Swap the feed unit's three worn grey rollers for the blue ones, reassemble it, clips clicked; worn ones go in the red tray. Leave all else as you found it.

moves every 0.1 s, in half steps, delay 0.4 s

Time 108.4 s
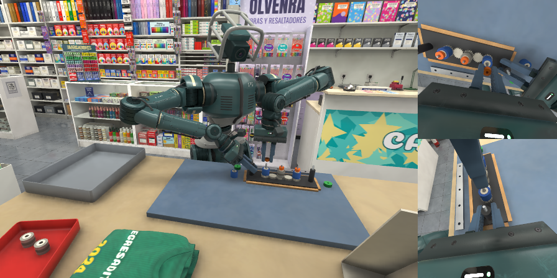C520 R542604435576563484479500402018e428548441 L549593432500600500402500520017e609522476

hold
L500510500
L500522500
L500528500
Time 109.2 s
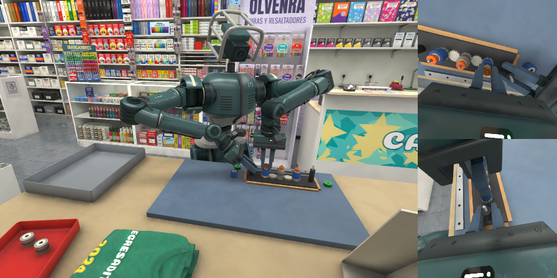C520 R542604435576563484479500402018e428548441 L549599432500600500402500519017e609525475

L502502499
L502498499
L502494499
hold
hold
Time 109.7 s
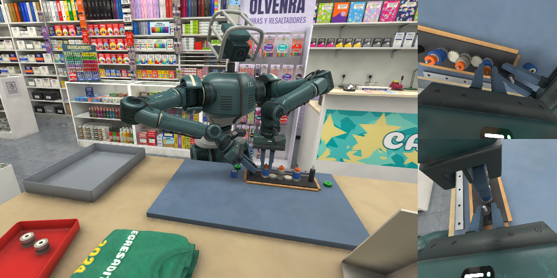C520 R542604435576563484479500402018e428548441 L549600432500600500402500519017e609526475

L502494499500500500515
hold
L500498500
hold
L499494498
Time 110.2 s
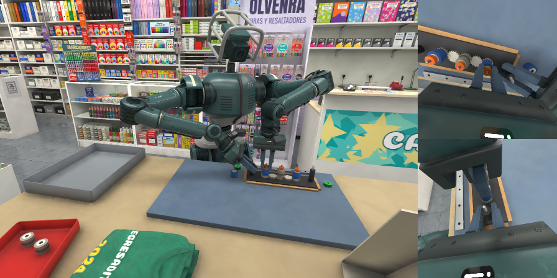C520 R542604435576563484479500402018e428548441 L549600432500600500402500520017e609526475

L500478500
L504466499
L516464497e509478511
L536472493e519480516
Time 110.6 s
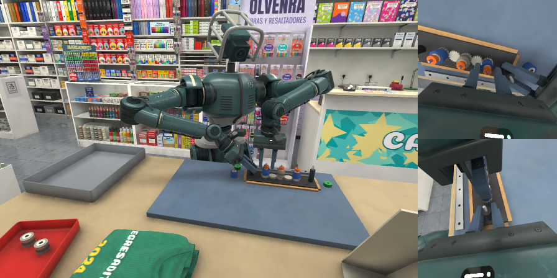C520 R542604435576563484479500402018e428548441 L549599432500600500402500519032e609525475

L558486488
L559506489
L545522491
L525532495
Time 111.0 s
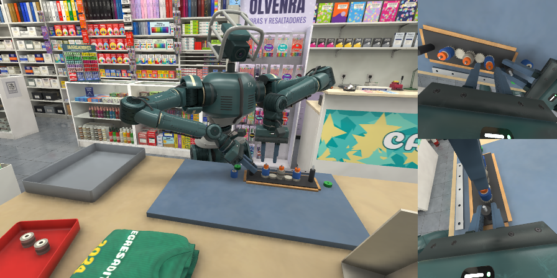C520 R542604435576563484479500402018e428548440 L552592431500600500402500520032e610522476

L510536497
L502530499
L500522500
L500512500
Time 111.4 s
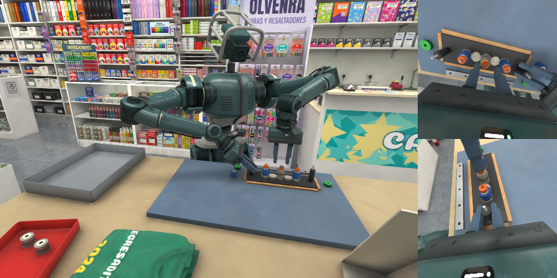C520 R542604435576563484479500402018e428548441 L563594429500600500402500520032e616522480

L500506500
hold
hold
hold
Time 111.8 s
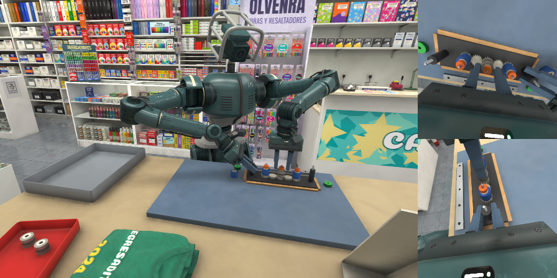C520 R542604435576563484479500402018e428548440 L563599429500600500402500520032e617526479

L502500499500500500468
hold
hold
hold
hold
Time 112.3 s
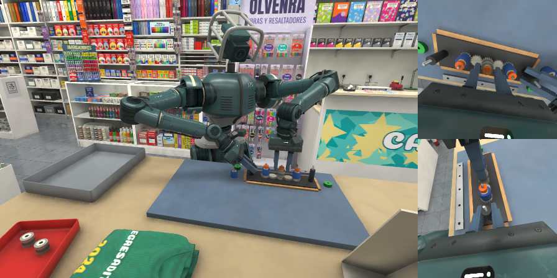C520 R542604435576563484479500402018e428548440 L563600429500600500402500520032e617526479

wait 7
L502494499
L502488499
L502482499
L500484500
hold
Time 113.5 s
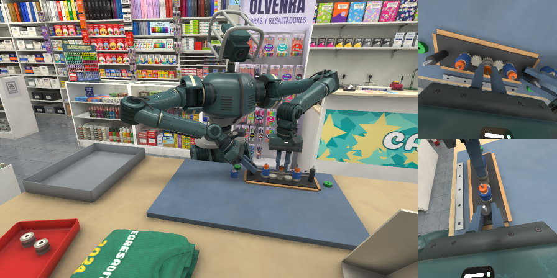C520 R542604435576563484479500402018e428548440 L563600429500600500402500520017e617526479

L500498500
hold
hold
R497508497500500503528
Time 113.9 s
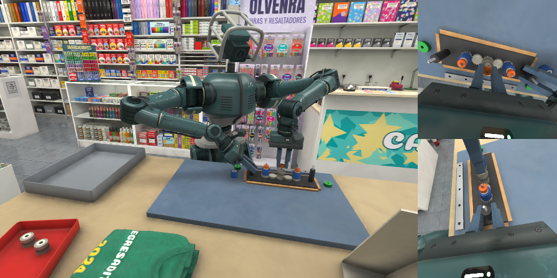C520 R542604435576563484479500402018e428548440 L563597429500600500402500519017e617525480

hold
hold
R501500502
hold
hold
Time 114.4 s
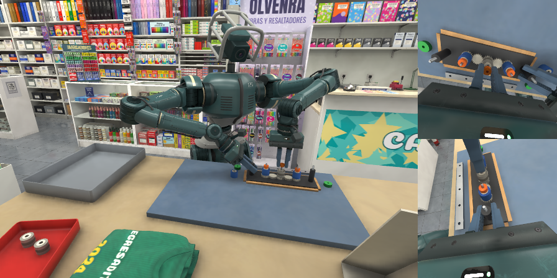C520 R542604435576563484479500402018e428548440 L563597429500600500402500520017e617524480

R500490500 L500494500
R500472500500500503500e502472496 L500484500
R506458498501502507500 L507474499
R519454497502500509500 L518466500
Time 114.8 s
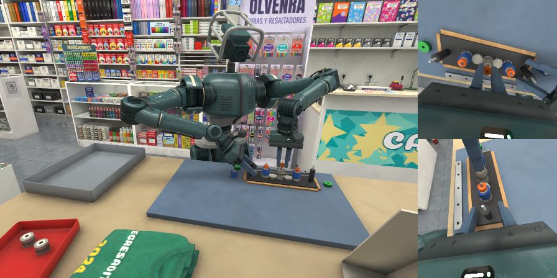C520 R542605434575564484479500402046e428548440 L563597429500600500402500520017e617524480

R543464492503500510500 L542470504
R574482482503502513500e594464457 L572484507
R593496479503500516500 L587496507
R588504480502500514500 L590500508
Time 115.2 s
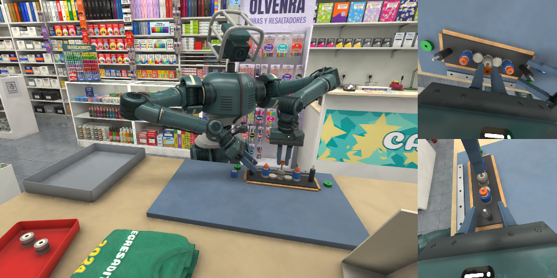C520 R542600434573566484479500402046e429543439 L564594429500600500402500520017e618523480

R564514486501502510500 L573500506
R535530492502502506500 L548500504
R515538496501500502500 L525500502
R503538497e510518497
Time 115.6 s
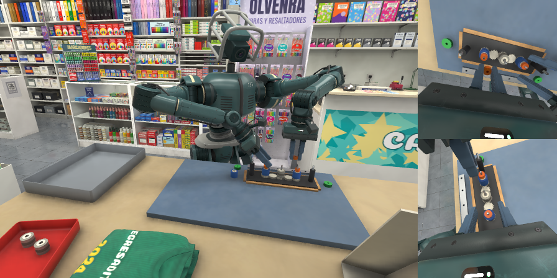C520 R556595431567573486479500402046e447535432 L577590430500600500402500519017e626522487

R500526500
hold
hold
hold
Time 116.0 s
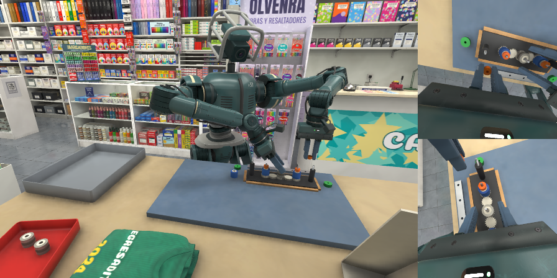C520 R566601429563577486478500402046e459537429 L589590431500600500402500520017e632523492

hold
hold
hold
L498500501
hold
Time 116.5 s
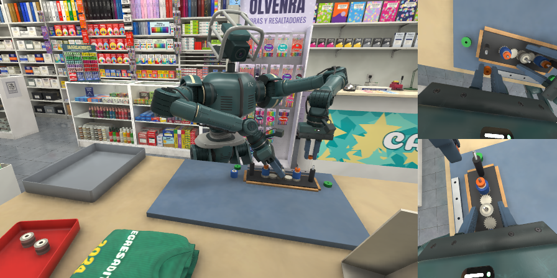C520 R566604429563576486478500402046e460538428 L589590431500600500402500520017e632523492

hold
hold
R500500500500500500460
R500500500500500500460
R500500500500500500460
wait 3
R500500500500500500460
hold
hold
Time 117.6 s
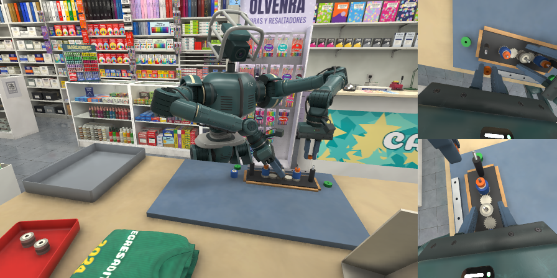C520 R566604429563576486478500402046e460538428 L589589431500600500402500520017e632523492

hold
hold
hold
R500488497
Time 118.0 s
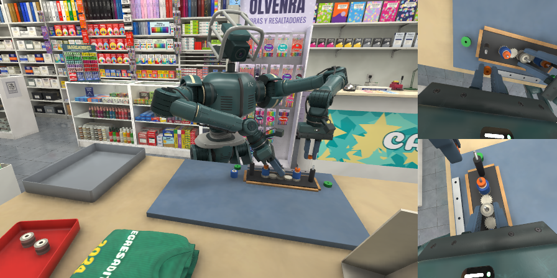C520 R566604429563576486479500402027e460538428 L589589431500600500402500519017e632523492

R499476498
R499464498
R500458500
R500444500
R497434500e492456509
R488438495500502500500
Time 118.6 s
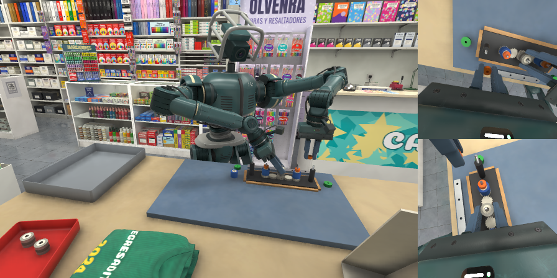C520 R566601429563577486479500402027e460537429 L589590431500600500402500520017e632523492

R473452489500508500500
R440474475500516500500
R407494461500524500500
R385506451500528500500e398510537
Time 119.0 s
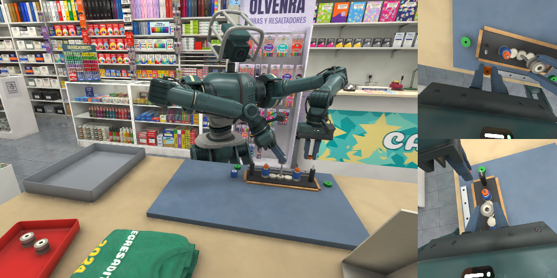C520 R565589429563576486478500402027e458530430 L589590431500600500402500520017e632523492

R377508447500532500500e391512548
R373508445501534502500e397518555
R370508445501534502500e404526563
R370508445500532500500e406530572
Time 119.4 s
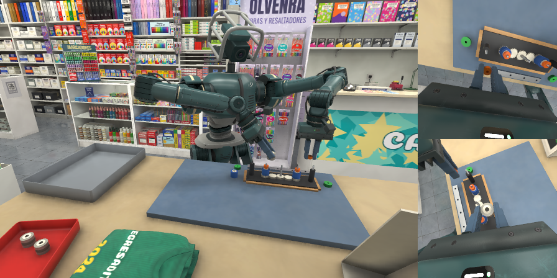C520 R550584422560576477465500406027e445528434 L589590431500600500402500520017e633523492

R370510445500532500500e419532574
R369508443501534502500e433530572
R370508445501534502500e442532570
R368508446500532500500
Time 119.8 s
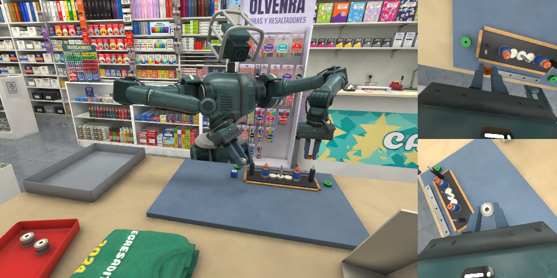C520 R522585410553576463443500418027e422532446 L589590431500600500402500519017e633523492

R367508445498534501500
R368508446500534500500
R370508445500534500500
R368508446500534500500
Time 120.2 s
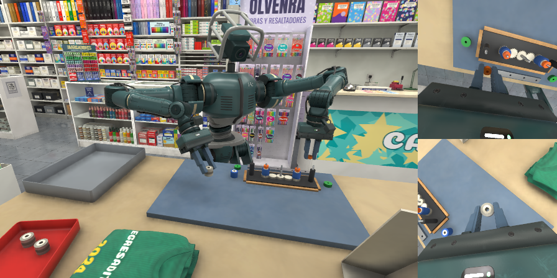C520 R493587398542577452425501434027e407539462 L589589431500600500402500519017e633523492

R368506446498532501500e489514527
R367508448501532502500e494512521
R367506448500534500500e498506510
R370506448498534501500e501500502
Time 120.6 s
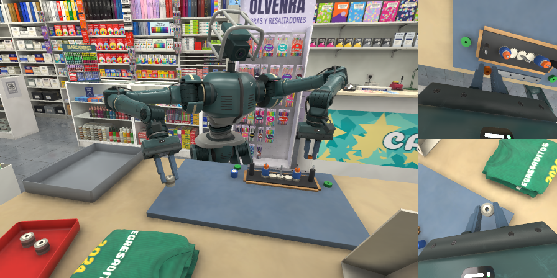C520 R464589387529576443411501455027e399544474 L589590431500600500402500520017e633522492

R368506446498534501500e502496490
R370506448500534500500e507494481
R374506450500532500500
R387506456498528501500
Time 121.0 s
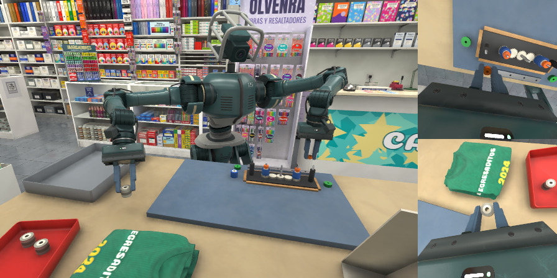C520 R435590375514577437402501478027e398546479 L589589431500600500402500520017e632523492

R409504464500522503500
R437502475500516503500
R462502483500512500500
R481500490
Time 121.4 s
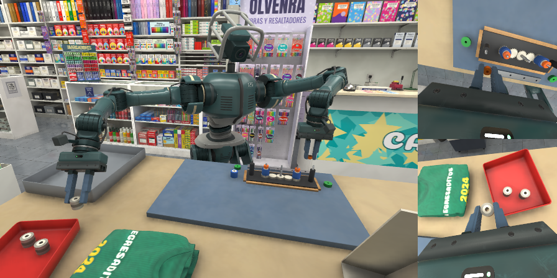C520 R407592364499577436400501502027e399545475 L589590431500600500402500519017e632523492

hold
hold
hold
hold
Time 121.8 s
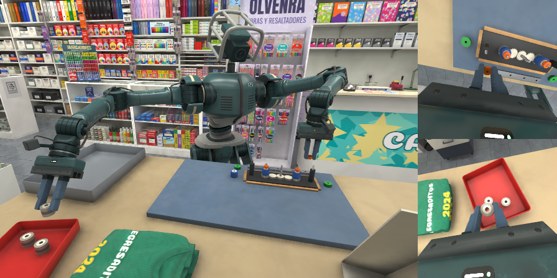C520 R395593360492577437401500514027e401544470 L589590431500600500402500519017e632523492

R502516499
R502534499
R502554499
R500566500
R498564501
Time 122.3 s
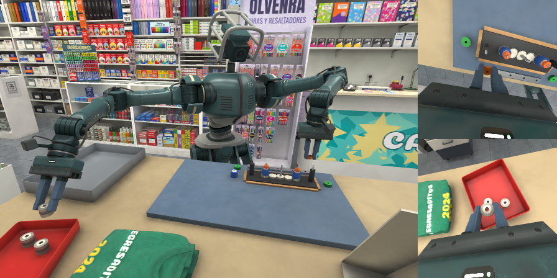C520 R395593359492577436401500513027e402544469 L589589431500600500402500520017e632523492

R500554500
R500540500
R500526500
R501512502
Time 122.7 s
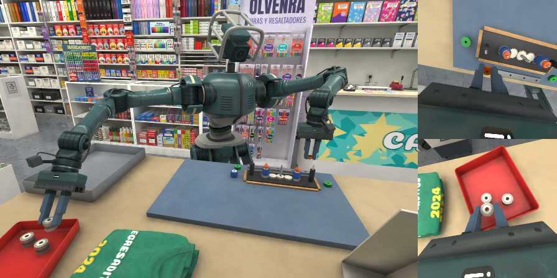C520 R395603359492577437401500513027e403545468 L589590431500600500402500520017e632523492

hold
hold
R500502500500500500510
R500502500500500500509
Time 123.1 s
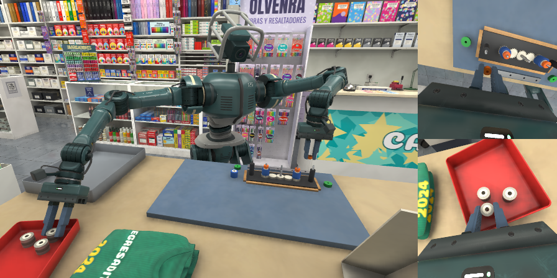C520 R395612359492577436401500513027e404546465 L589589431500600500402500520017e632523492

hold
hold
hold
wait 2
R500500500
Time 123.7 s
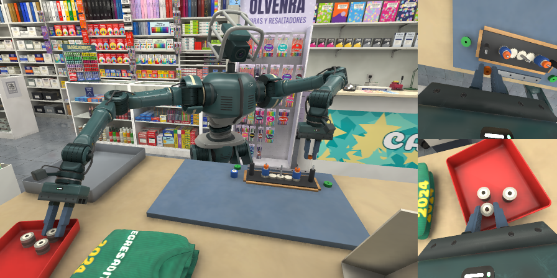C520 R395612359491576436401500513027e404546466 L589590431500600500402500520017e632523492

R500498500
R500492500
R500482500
R500468500
R501452502
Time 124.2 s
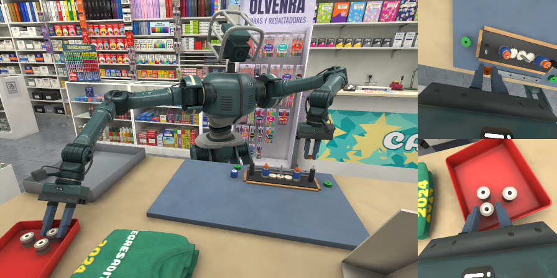C520 R395613359491576436401500513036e404546465 L589590431500600500402500520017e632523492

R505428503500498500500
R514412507500496500500
R538422520500488500500
R564446535500480500500
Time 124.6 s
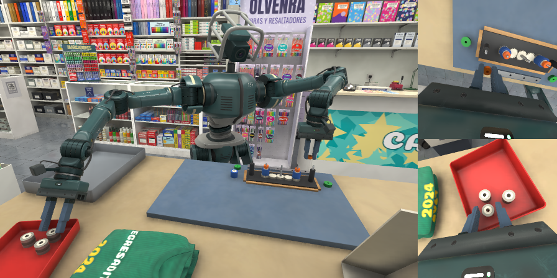C520 R395608359491576436401500513036e403545467 L589590431500600500402500520017e632523492

R589472550500470500500
R611488561500462500500
R623498569500460500500e486514546
R626500572502460499500e491514539
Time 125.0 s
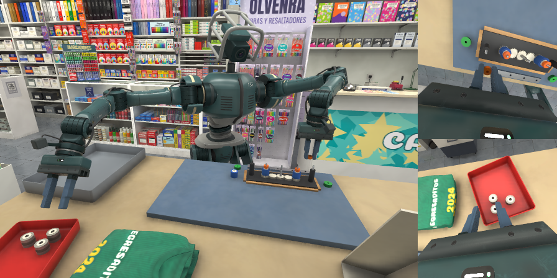C520 R401591363496576436400500507036e400544472 L589590431500600500402500520017e632523492

R625502570502458499500e494512526
R625500570502458499500e496508519
R624502573502458499500
R624500573502458499500
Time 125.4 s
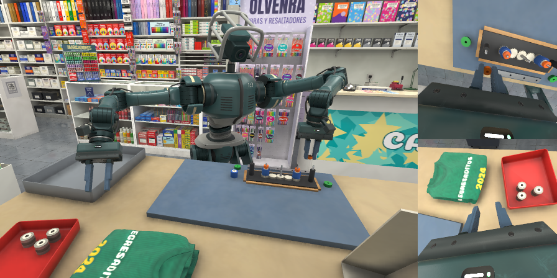C520 R424588376512576436402499480036e397546482 L589590431500600500402500520017e632523492

R626500575502458499500
R626500575502458499500
R623500574500458500500
R623500574500458500500
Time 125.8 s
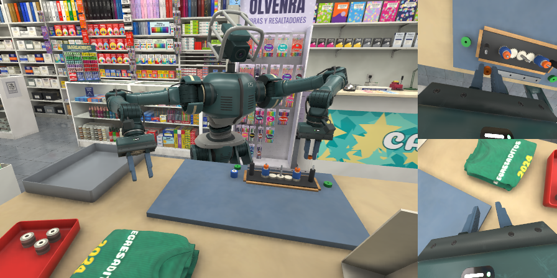C520 R451588391531576443412499452036e395548487 L589590431500600500402500520017e632523492

R622500573502458499500
R620500574502460499500
R619500575502460499500
R617498574500460500500e542476420
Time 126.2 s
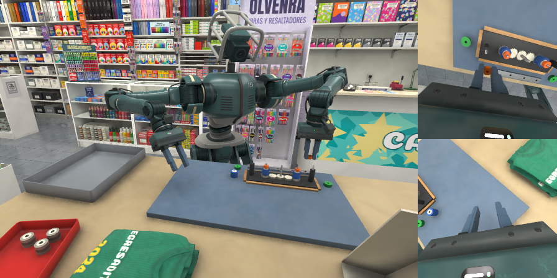C520 R477587407546577455431499427036e396547484 L589590431500600500402500520017e632523492

R608502569500462500500e552470416
R593510560500466500500
R569532544502476499500
R544548528502486499500
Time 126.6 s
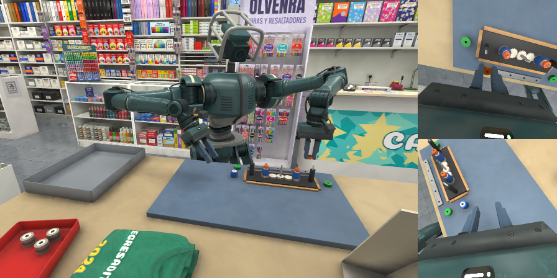C520 R503587423558577471456500410036e401544471 L589589431500600500402500520017e632523492

R520548512500492500500
R505534503
R500518500
hold
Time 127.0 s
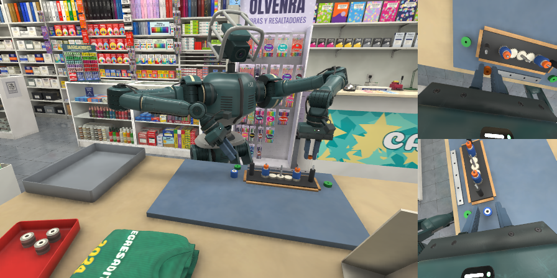C520 R521592435562577485476500403036e412539454 L589590431500600500402500520017e632523492

hold
hold
hold
R497512500502500499508
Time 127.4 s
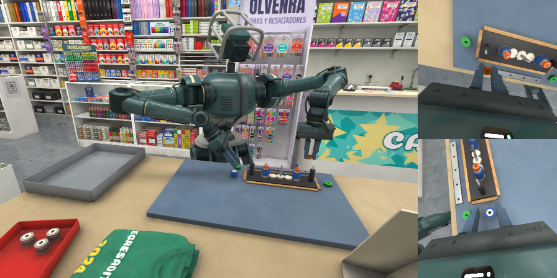C520 R523598436562577486479500402036e415541451 L589589431500600500402500520017e632523492

R497528500
R497538500
R500542500
R500536500
R500526500
R500512500
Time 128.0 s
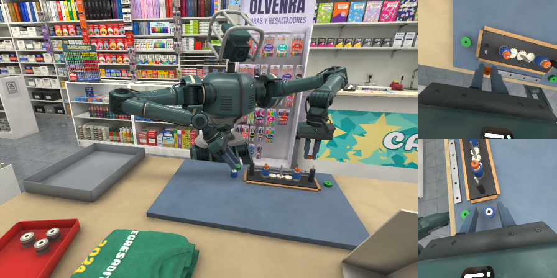C520 R523601436563577486479500402044e415543451 L589589431500600500402500520017e632523492

R500504500
hold
hold
R500500500500500500460
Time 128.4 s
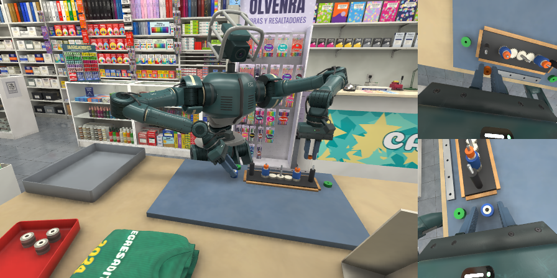C520 R523608436563577487479500402044e416546450 L589590431500600500402500520017e632523492

R501500502500500500460
R501500502500500500460
R500500500500500500466
hold
hold
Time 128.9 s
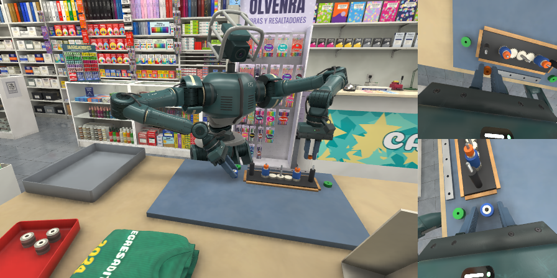C520 R523609436563577486479500402043e416546450 L589590431500600500402500520017e632523492

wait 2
R500490500e500488497
R500480500
R500466500
R500454500
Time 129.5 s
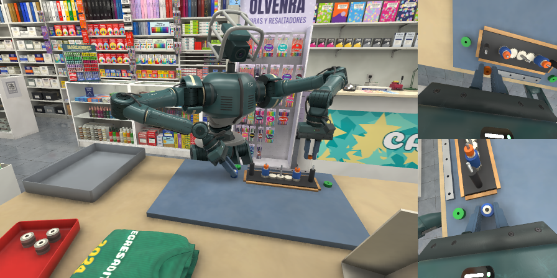C520 R523609436563577486479500402026e416546450 L589590431500600500402500520017e632523492

R500432500
R503416500
R514422498
R535440494
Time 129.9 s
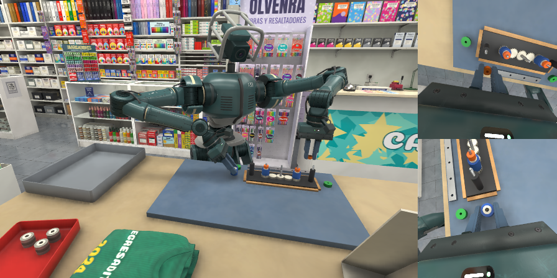C520 R523605436563577486478500402026e415543451 L589590431500600500402500520017e632523492

R563464488e564466449
R589484485
R605496482
R609500484
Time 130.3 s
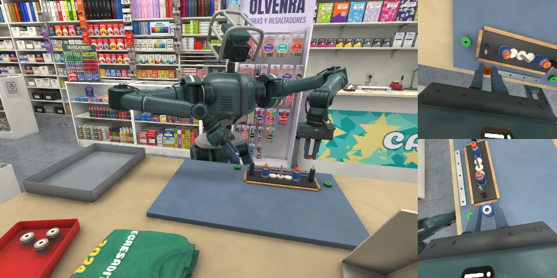C520 R524589436563576486478500402026e415539452 L589589431500600500402500520017e632523492

R606500483
R599502484e604490465
R578512487
R552522490
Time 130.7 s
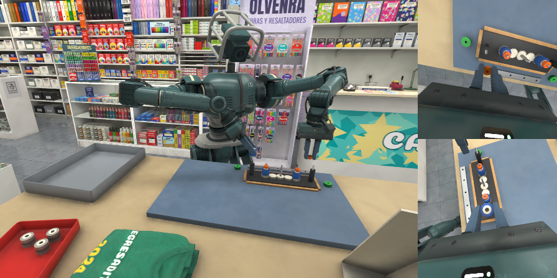C520 R542584433563577487479501402026e432533439 L589590431500600500402500519017e632523492

R526530494
R509526498
R502516499
R499506498498500501500
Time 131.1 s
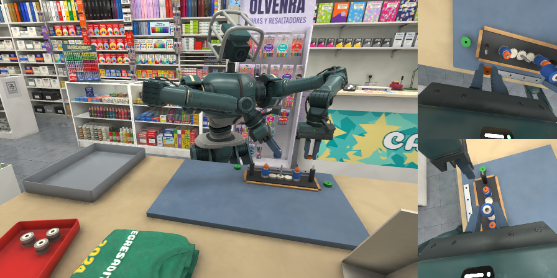C520 R561585430563577487479501402026e454531431 L589590431500600500402500520017e632523492

hold
hold
hold
R501510502
